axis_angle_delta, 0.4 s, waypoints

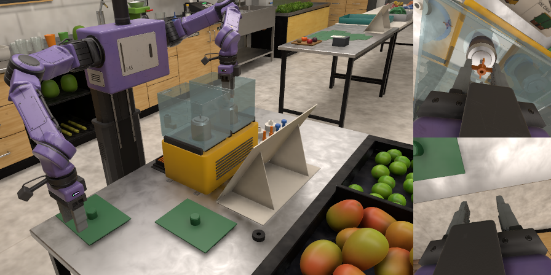R 519 -594 146, 1 0 -100, 100 0 1, 54. L 508 103 285, 0 1 -100, 30 -95 0, 39. Base. Camera 1238 -884 718, -58 68 -45, 77 64 -4

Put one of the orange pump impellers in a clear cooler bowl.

right position: 0.0 0.0 0.0; rotation: 0.15 -0.99 0.00 0.6
left position: -0.1 0.0 -0.3; rotation: -0.24 0.09 0.97 0.8; gripper: 2.9
base: 0.0 0.0 0.0
